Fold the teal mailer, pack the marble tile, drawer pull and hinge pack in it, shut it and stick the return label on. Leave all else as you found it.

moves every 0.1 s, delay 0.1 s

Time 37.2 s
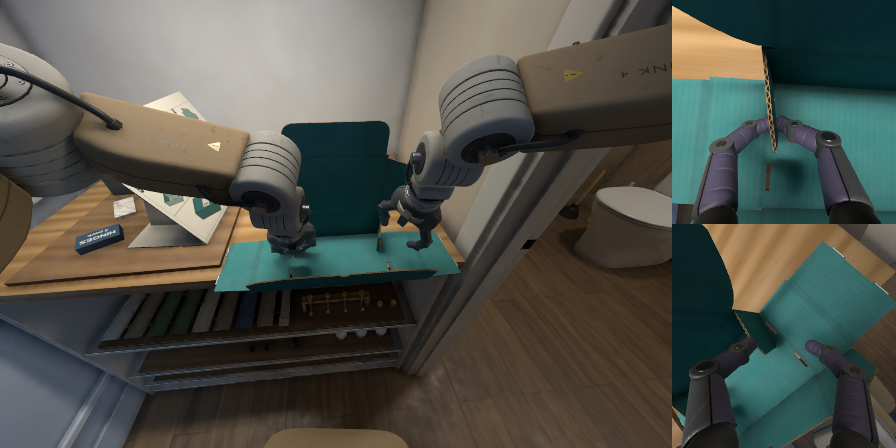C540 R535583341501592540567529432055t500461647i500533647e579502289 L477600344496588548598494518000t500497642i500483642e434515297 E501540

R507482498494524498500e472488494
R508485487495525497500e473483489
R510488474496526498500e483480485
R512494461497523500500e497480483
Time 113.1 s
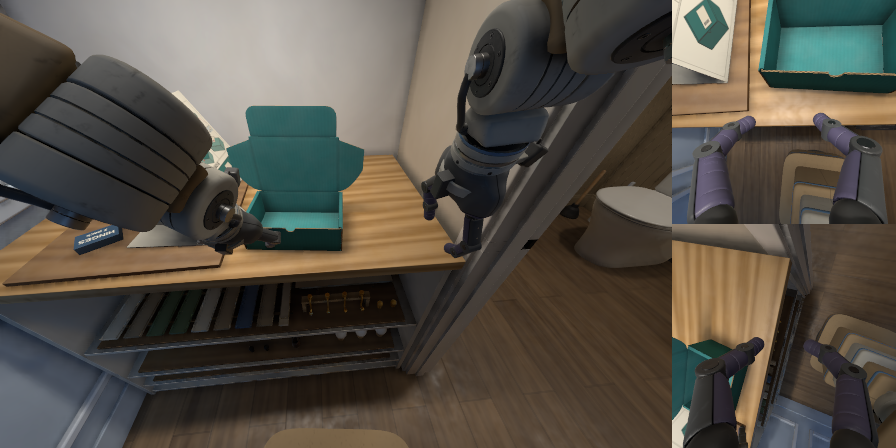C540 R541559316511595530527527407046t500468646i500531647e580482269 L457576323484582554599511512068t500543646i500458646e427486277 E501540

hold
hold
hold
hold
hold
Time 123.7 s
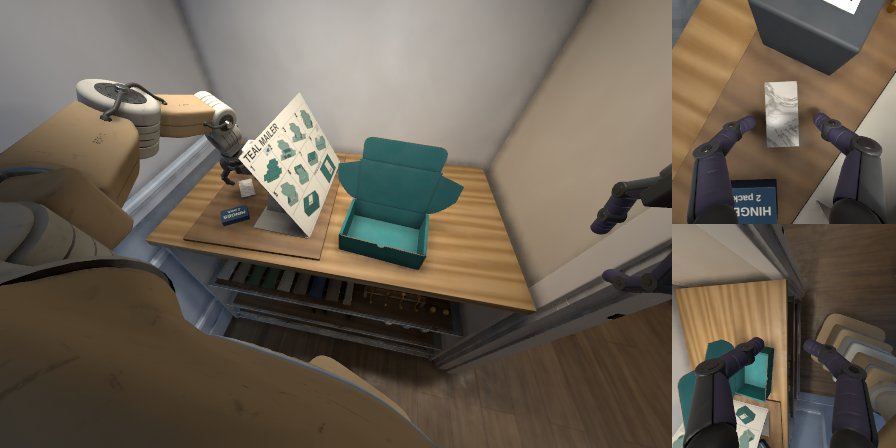C549 R583556289525595520476527407046t500468646i500531647e595485231 L417629412485591537592500538068t500543646i500458646e417541337 E532549

L499514501
L499510500
L500505498
L500500498
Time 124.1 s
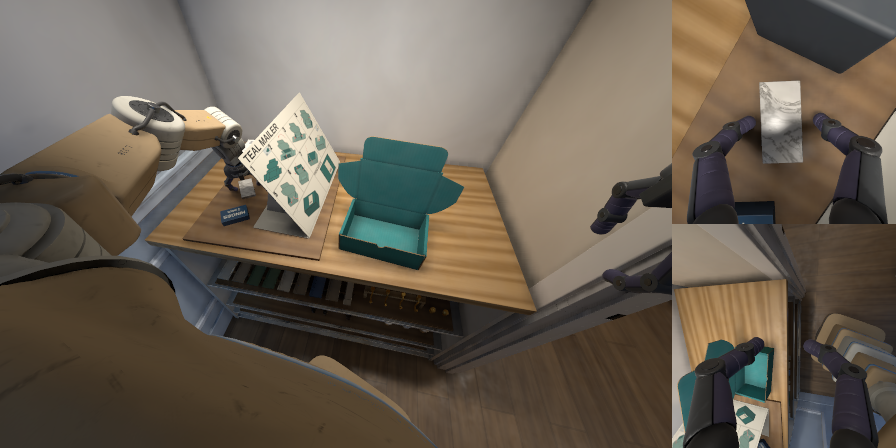C549 R583556288525595520476527407046t500468646i500531647e595485230 L416636413485591537592500538068t500543646i500458646e422547337 E532549

hold
R500499499
Lt500494500i500506501
Lt500488500i500512501
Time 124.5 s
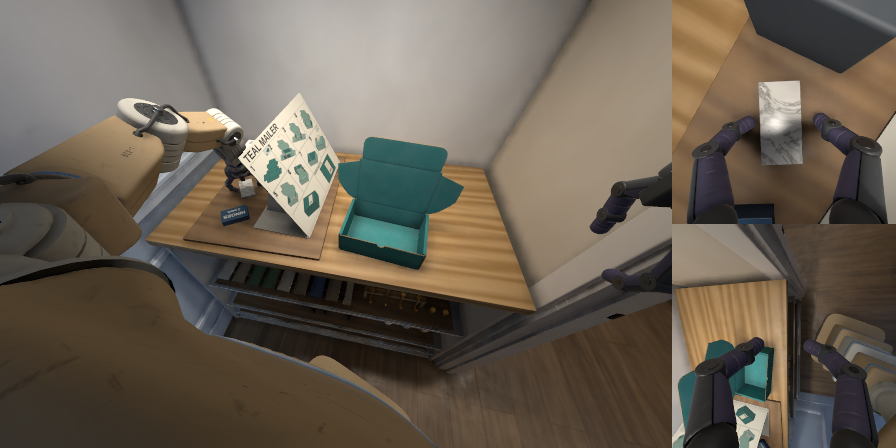C549 R583556289525595520476527407046t500468646i500531647e595485231 L416637414484591538592500538068t500543646i500458646e422547338 E532549

Lt500488500
Lt500488500i500512500
Lt500495500i500512500
Lt500499500i500512500
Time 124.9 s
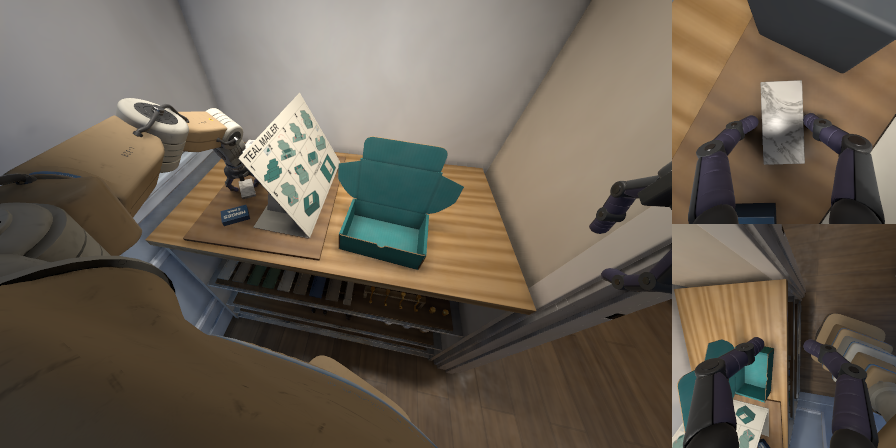C549 R583556289525595520476527407046t500468646i500531647e595485231 L416636414484591538592501538052t500530646i500462647e422547338 E532549

Lt500495499i500506499
Lt500485496i500520495
Lt500477492i500533489
Lt500477491i500537487
Lt500477491i500537487
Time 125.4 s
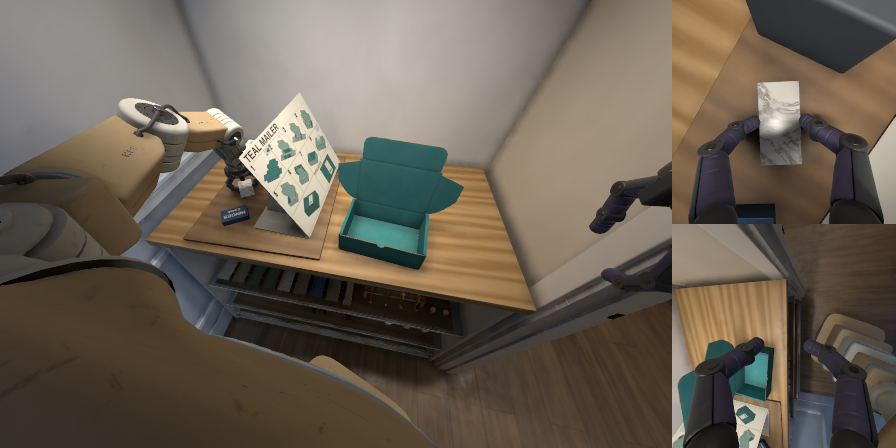C549 R583556289525595520476527407046t500468646i500531647e595485231 L416637414484591538592500538044t500525645i500465646e422547338 E532549

Li500537488
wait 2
L501487498
L501472498
L501454497
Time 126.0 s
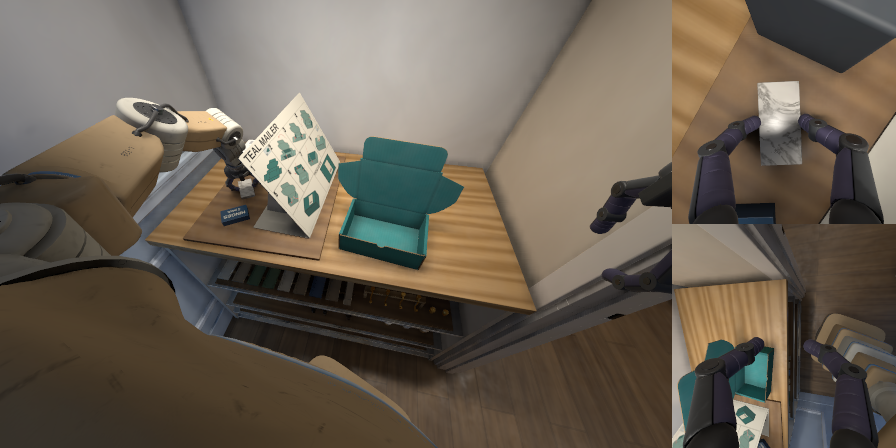C549 R583556289525595520476527407046t500468646i500531647e595485231 L416635414484591538592500538043t500525645i500465646e422546337 E532549

L503444495500501500500
L505438493499503500500
L507439491499505500500
L508438489499505500500
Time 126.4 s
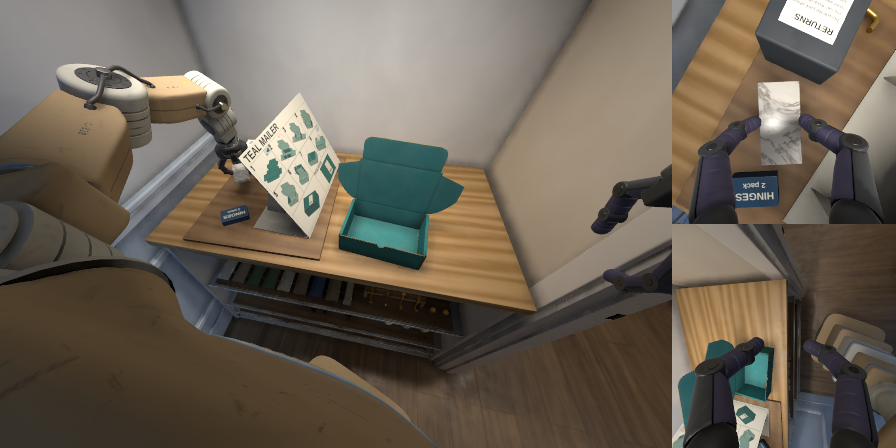C549 R583556288525595520476527407046t500468646i500531647e595485230 L417614413485591538593500536043t500525645i500465646e415533335 E532549

L508438487499505500500
L510439485499506500500
L513441483499507500500
L517444480498507501500e505469491
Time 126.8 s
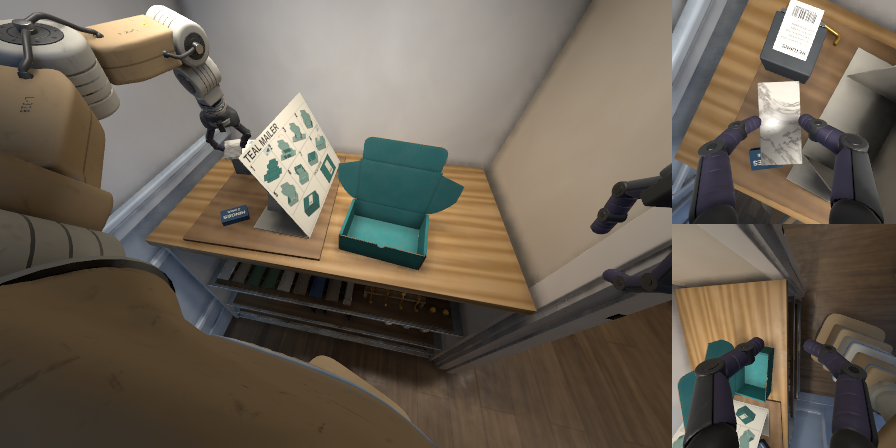C549 R583556289525595520476526407046t500468646i500531647e595485230 L421589408489592538596500528043t500525645i500465646e410522331 E532549

L522446477499507501500e508463490
L529452474499507500500e509463488
L536460471499507500500e511466488
L542470470499507500500e514471490
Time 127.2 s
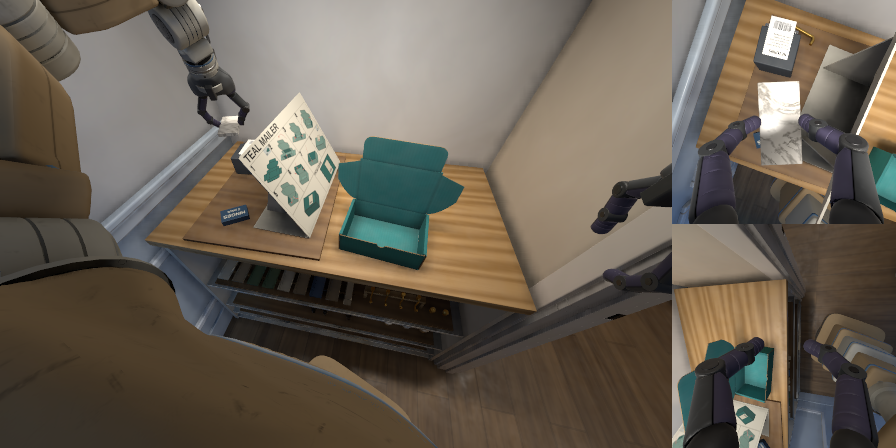C549 R583556289525595520476526407046t500468646i500531647e595485230 L430568400493592539598500518043t500525645i500465646e411508326 E532549

L547480471499507500500e517478494
L552489472499507500500e521481496
L555497472499506500500e525484499
L554506474499505500500e526490503
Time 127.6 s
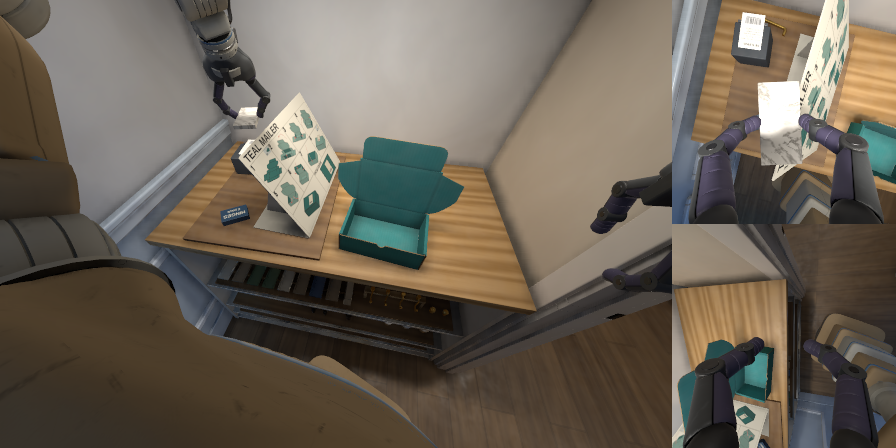C549 R583556289525595520476526407046t500468646i500531647e595485231 L449559389496592539600501508043t500525645i500465646e416497323 E532549

L555512475499505500500e529495506
L553516477500504499500e532499508
L552519478500504499500
L551522479500504499500
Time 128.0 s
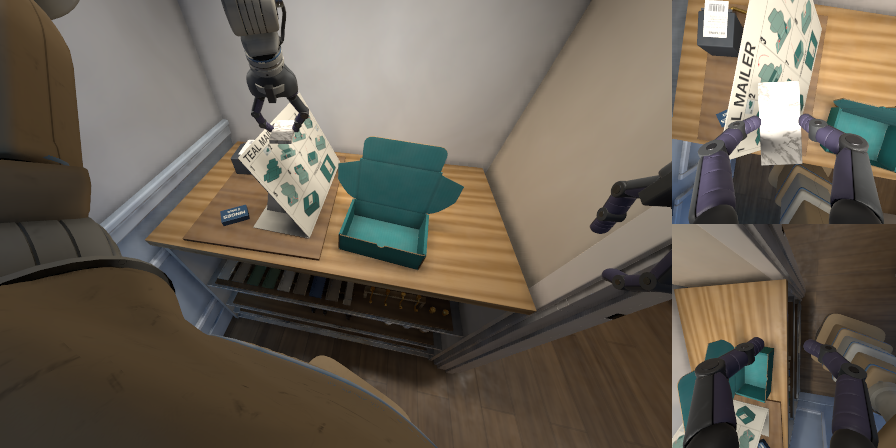C549 R583556289525595520476527407046t500468646i500531647e595485231 L472564379498592539600501501043t500525645i500466646e428494325 E532549

L550524480500504499500
L550527480500503500500
L549528481500503499500
L547530481500503499500t500519507i500483507
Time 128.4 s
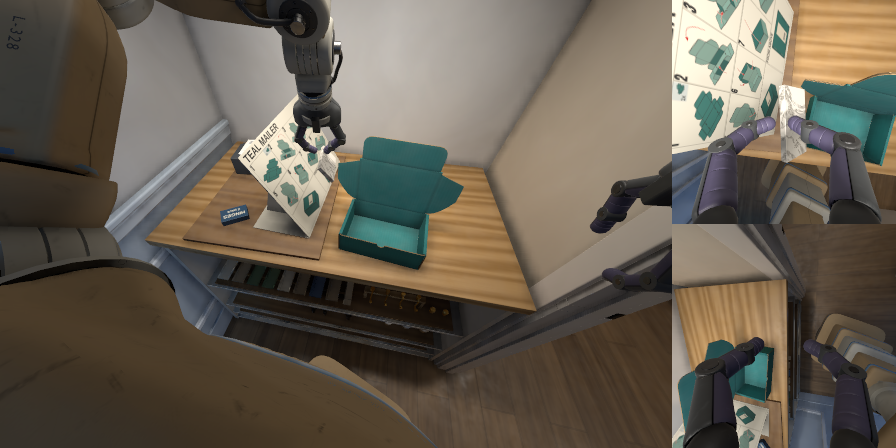C549 R583556289525595520476527407046t500468646i500531647e595485231 L493575371500592539600501496000t500507639i500491639e444497328 E532549

L544532482501503499500i500480509
L527520488
L510506495
hold
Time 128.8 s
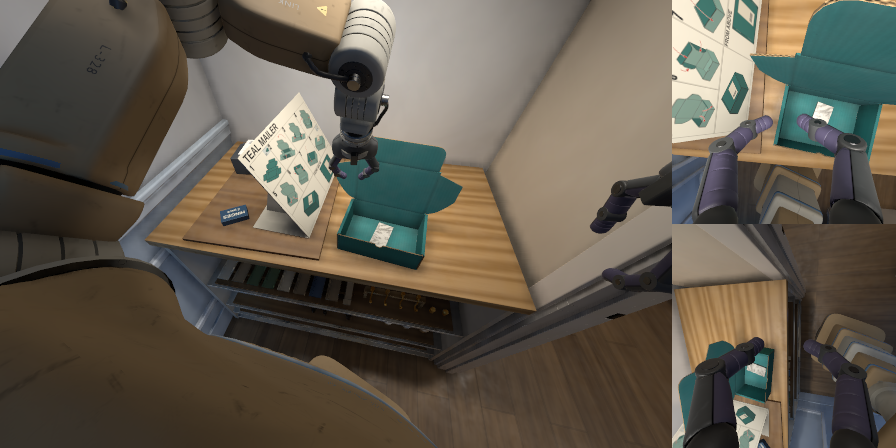C549 R582556289525595520476527407046t500468646i500531647e594485231 L510587365502592539600501493031t500525645i500477646e459503329 E532549

hold
L498499499500501500500
L499499499
hold
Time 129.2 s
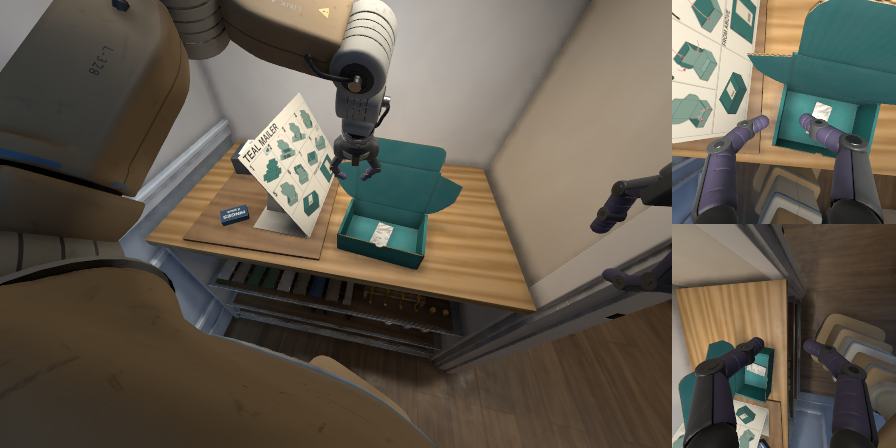C549 R582556289525595520476527407046t500468646i500531647e595485231 L511587365503592539600500492035t500526646i500475647e460503329 E532549

Lt500502500i500498500
L506505497499503500500t500514500i500486500
L516513494498508501500t500516500i500484500
L526523490497512502500
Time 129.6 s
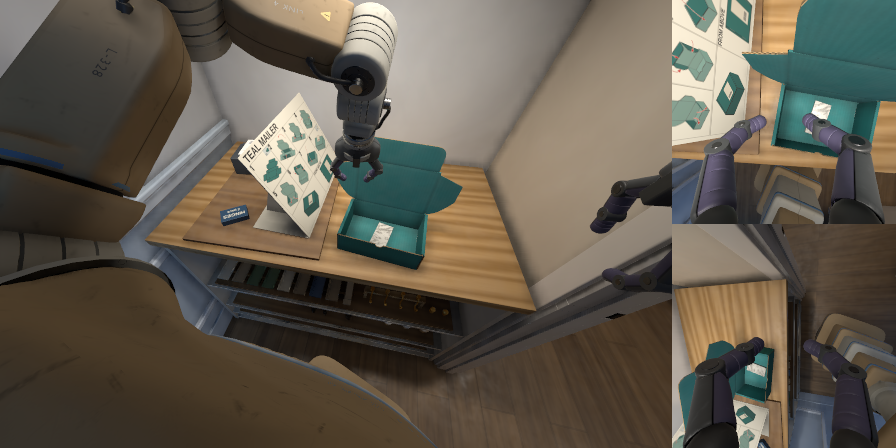C549 R582556289525595520476527407046t500468646i500531647e595485231 L512589364504592538599500489049t500534646i500468647e460504329 E532549

L533531486496514502500
L537535483495515501500
L538535482495516500500
L531540485495514500500
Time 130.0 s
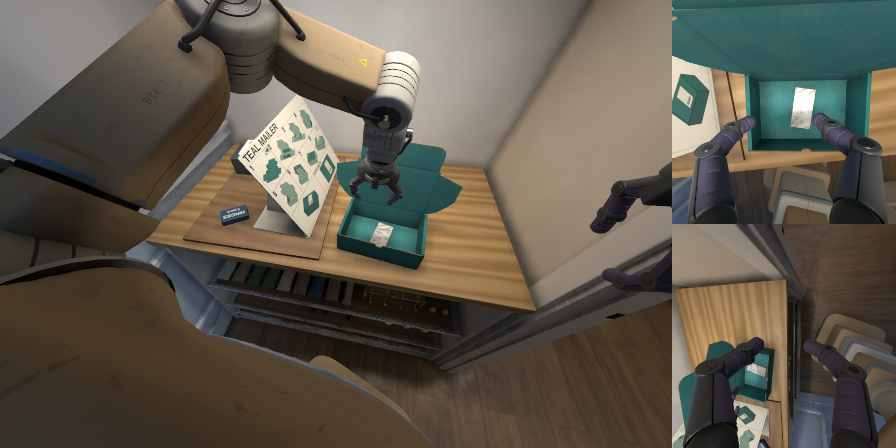C549 R582556289525595520476527407046t500468646i500531647e594485231 L527603359508595531595502468067t500542646i500459647e471512329 E532549

L519545492496510500500
L509543497498506499500
L503535499
L499522500
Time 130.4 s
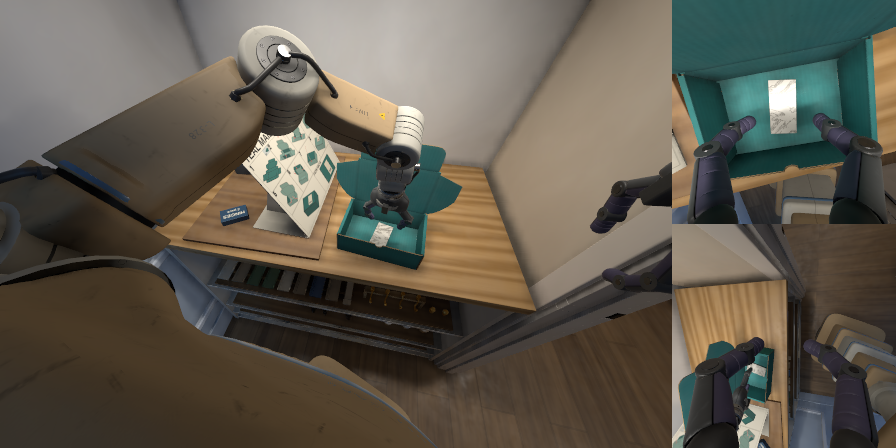C549 R582556289525595520476527407046t500468646i500531647e594485231 L535622356511596524590500456067t500542646i500459647e480525328 E532549

hold
hold
hold
hold
hold
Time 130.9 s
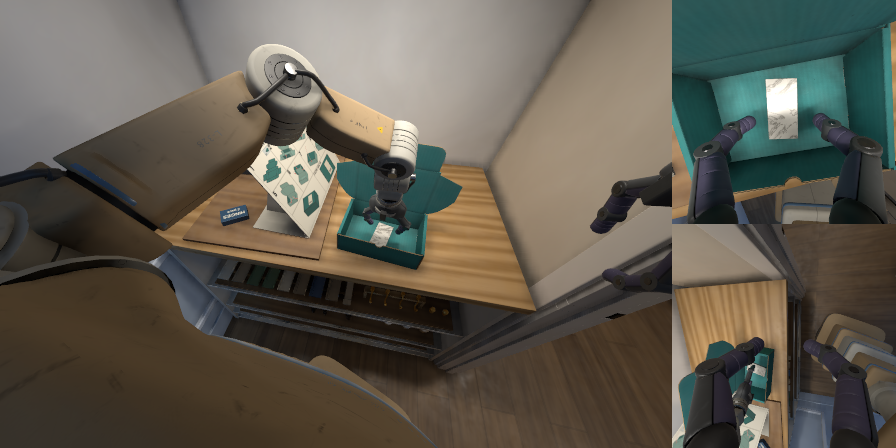C549 R582556289525595520476527407046t500468646i500531647e594485231 L535626356512596525590500456067t500542646i500459647e480529328 E532549

hold
L497499500
hold
hold
hold
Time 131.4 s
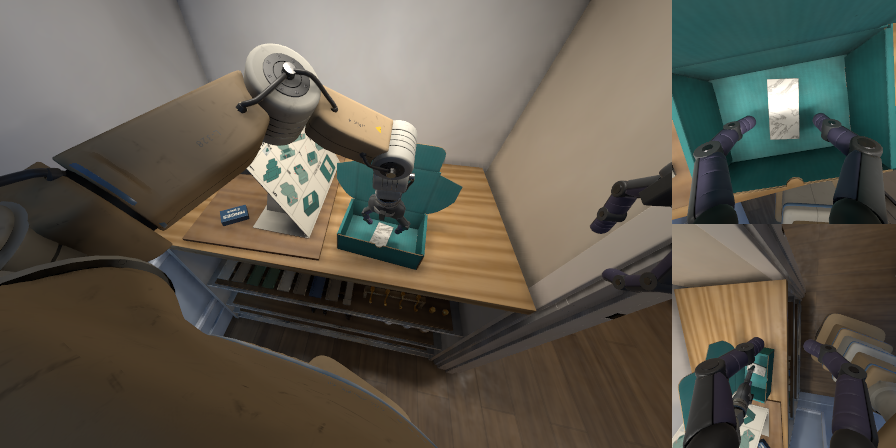C549 R582556289525595520476527407046t500468646i500531647e594485231 L534626356512596525590500456067t500542646i500459647e480529329 E532549

L499511500500501500500
L500522502e505522500
L500525503501501500500e504527499
L500520502501502500500e504521498
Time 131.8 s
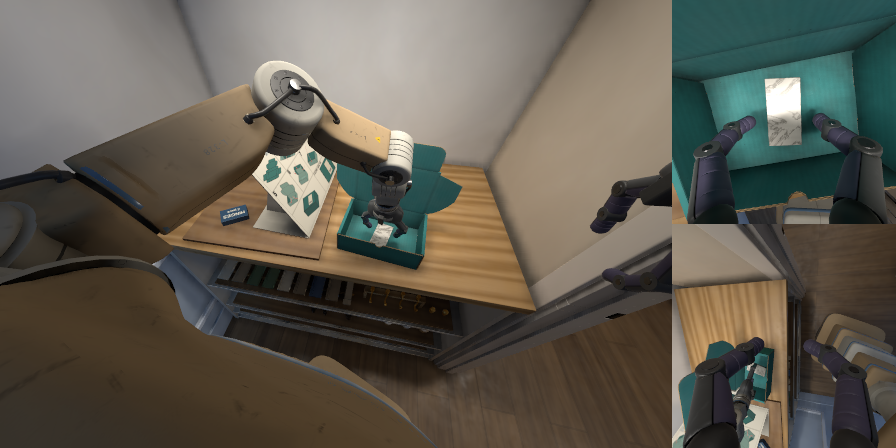C549 R582556289525595520476527407046t500468646i500531647e594485231 L535632357512596525589500455067t500542646i500459647e481533329 E532549

L500515500e504515497
L500511500e504512497
L500506499e503507497
hold
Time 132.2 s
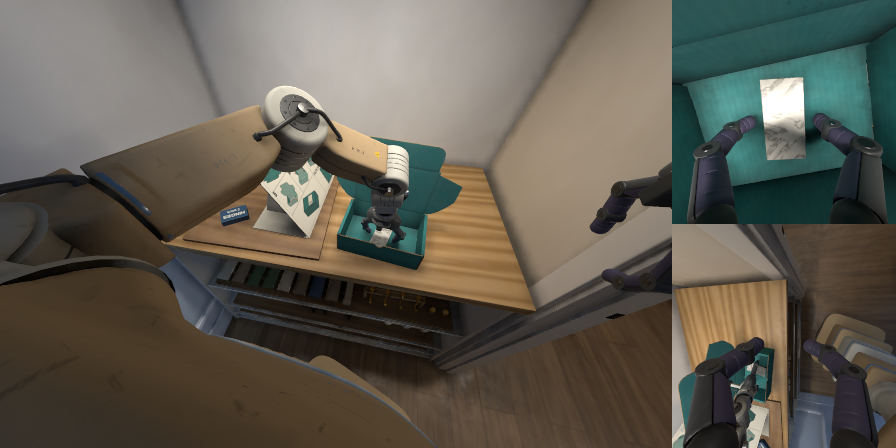C549 R582556289525595520476527407046t500468646i500531647e594485231 L535639358512596525589501454067t500542646i500459647e482540328 E532549

L499500499
hold
Lt500494500i500506500
Lt500488500i500512500
Lt500488500
